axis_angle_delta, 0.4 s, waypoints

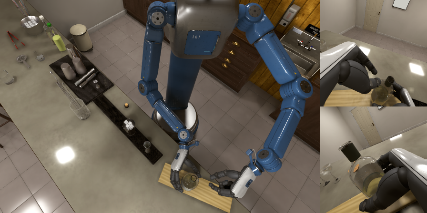R 876 -47 91, 74 48 -46, 56 -83 3, 117, tips 22 -2 177, 30 135 178, 5 137 178, -18 136 173, -39 136 151. L 895 36 284, -18 -71 -68, -97 24 0, 2, tips 21 -49 176, 23 -84 178, 9 -62 106, -14 -57 94, -30 -55 85. Camera 1013 -256 1267, -48 2 -88, 0 100 3

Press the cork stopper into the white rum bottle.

right position: 0.0 -0.1 0.0; rotation: 0.19 -0.98 -0.03 0.3; gripper: 12.8; thumb: 0.0 -0.6 0.0; index: 0.0 0.6 0.0; middle: 0.0 0.6 0.0; ring: 0.0 0.7 0.0; little: -0.1 0.6 -0.3
left position: 0.0 0.0 0.0; rotation: 0.15 0.57 0.81 0.3; gripper: 0.3; thumb: 0.0 0.1 0.1; index: -0.1 -0.1 0.1; middle: 0.0 0.0 0.0; ring: 0.0 0.0 0.0; little: 0.1 0.0 -0.1
